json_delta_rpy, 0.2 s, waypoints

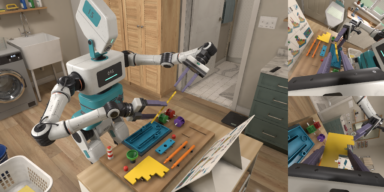R 513 -40 223, 44 84 -32, 49 7 87, 94. L 556 87 311, -25 -75 -62, -86 -13 50, 36. Camera 987 -793 832, -52 69 -51, 81 59 -3

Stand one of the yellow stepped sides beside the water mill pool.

{"right": {"grip": 0.66}, "left": {"position": {"x": -0.5, "y": -0.8, "z": -1.0}, "rotation": {"roll": -0.1, "pitch": 0.0, "yaw": 0.1}}}
